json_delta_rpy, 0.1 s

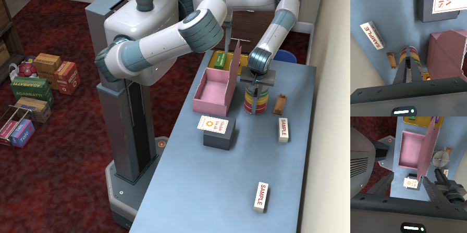R 300 83 348, 0 0 -100, 96 28 0, 97. L 481 132 151, -10 34 -94, -96 -29 0, 13. Base. Camera 903 -1087 1325, -39 57 -72, 85 53 -4

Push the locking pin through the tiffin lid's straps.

{"left": {"position": {"x": 0.2, "y": -0.2, "z": 0.5}, "rotation": {"roll": -0.2, "pitch": -0.1, "yaw": -0.3}, "grip": 0.31}}
